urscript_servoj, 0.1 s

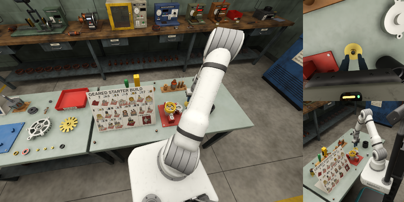R joints 39 43 110 1 26 -25, 447 -318 56, 0 0 -100, -26 -96 0, 26. Torso joints 559. Base. Head -15 53. Camera -5 131 782, 58 -16 -80, -26 -97 0
servoj([0.6892, 0.7579, 1.9231, 0.0088, 0.4592, -0.4290])
rq_move(194)
set_torso([0.559])
set_base([0.000, 0.000, 0.0000])
set_head([-0.2607, 0.9256])

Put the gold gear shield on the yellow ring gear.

servoj([0.6876, 0.7637, 1.9233, 0.0080, 0.4528, -0.4269])
set_base([0.000, 0.000, -0.0003])
set_head([-0.2594, 0.9247])
